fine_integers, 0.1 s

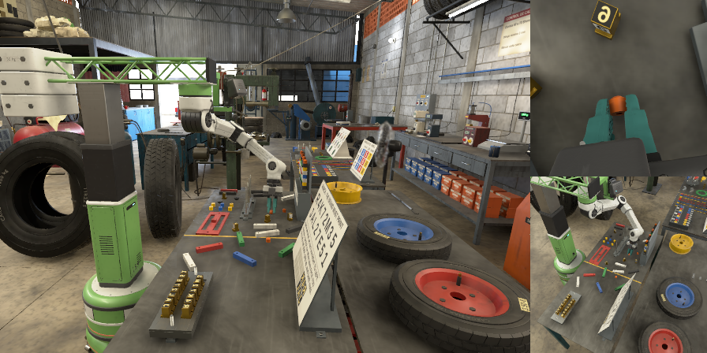R 664 106 27, -5 -29 -96, -99 14 1, 17. Base. Camera 703 -1382 588, -5 97 -25, 100 5 1
66363,10601,2673,19020,-21909,2740,1702,0,0,0

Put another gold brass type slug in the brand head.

66299,10814,2377,18202,-20997,4067,41,-6,11,1
